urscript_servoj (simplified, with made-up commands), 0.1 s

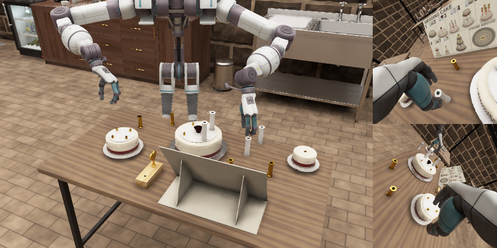R joints 68 79 -73 119 77 -40 -25, 573 -337 997, 24 -13 -96, 50 87 1, 62, tips 21 17 153, 30 98 154, 6 99 155. L joints 67 60 -73 99 39 -60 63, 727 369 914, -1 0 -100, -97 -22 1, 50, tips 21 -22 153, 30 -93 155, 6 -93 155. Torso joints 551. Base. Camera 2110 132 1750, -86 -3 -51, -3 100 -1
right: servoj([1.1819, 1.3771, -1.2709, 2.0812, 1.3488, -0.6895, -0.4381])
right: rq_move(123)
right: set_thumb([0.021, 0.017, 0.153])
right: set_index([0.030, 0.098, 0.154])
right: set_middle([0.006, 0.099, 0.155])
left: servoj([1.1738, 1.0407, -1.2742, 1.7304, 0.6771, -1.0489, 1.0990])
left: rq_move(148)
left: set_thumb([0.021, -0.022, 0.153])
left: set_index([0.030, -0.093, 0.155])
left: set_middle([0.006, -0.093, 0.155])
set_torso([0.551])
set_base([0.000, 0.000, 0.0000])

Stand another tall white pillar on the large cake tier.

right: servoj([1.1800, 1.3772, -1.2723, 2.0804, 1.3492, -0.6879, -0.4392])
right: set_index([0.030, 0.099, 0.154])
left: servoj([1.1706, 1.0375, -1.2987, 1.6978, 0.6592, -1.0119, 1.1115])
left: set_index([0.030, -0.092, 0.155])
left: set_middle([0.006, -0.093, 0.154])
